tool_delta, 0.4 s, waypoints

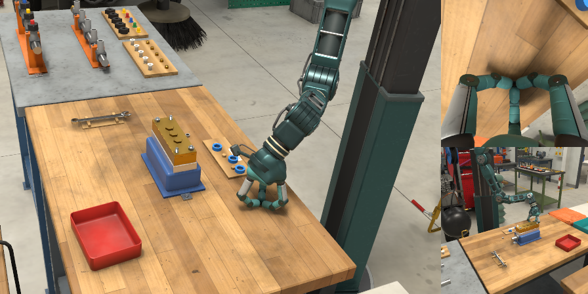R 169 806 972, 0 100 0, 91 0 41, 8, tips 0 -13 135, 11 6 136, -10 6 136. Base. Camera 807, 5 55 83, 100 -9 0

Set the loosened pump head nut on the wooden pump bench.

R500500502500500500499t500499500i501500500m499500500 B500500500
